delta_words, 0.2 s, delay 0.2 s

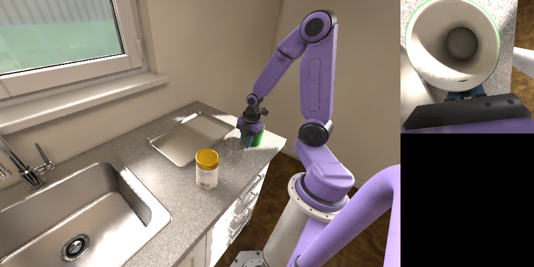R 203 500 600, 0 100 0, 72 0 -69, 18. Camera 1441, 0 60 80, 100 0 0

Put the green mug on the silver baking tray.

R up 12 close 18
